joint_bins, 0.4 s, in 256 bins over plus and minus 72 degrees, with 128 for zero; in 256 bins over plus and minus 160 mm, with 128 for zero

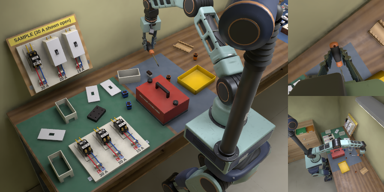R joints 17 58 12 62 -15 54 17, 692 -137 882, 11 -5 -99, -35 -94 1, 32. Torso joints 365. Base. Camera -398 763 1920, 55 -44 -71, -62 -79 1

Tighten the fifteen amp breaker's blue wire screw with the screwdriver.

122 111 128 138 130 135 134 0 128 128 128 128
